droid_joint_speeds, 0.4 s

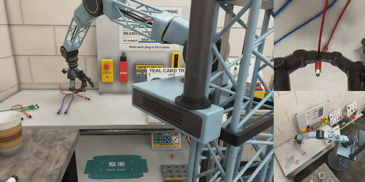R joints -25 64 -19 67 8 51 72, 893 163 66, 6 -19 -98, 49 -85 19, 0, tips 0 -13 158, 30 98 175, 0 8 161, -30 99 174. Torso joints 582. Camera -358 591 474, 77 -56 -30, -58 -81 1

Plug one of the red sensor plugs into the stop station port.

[0.09, -0.10, 0.12, 0.13, -0.02, -0.07, -0.29, 1.00, 0.000, 0.000, 0.000, 0.000, -0.003, 0.003, 0.000, 0.000, 0.000, 0.000, -0.012, 0.005, 0.000]
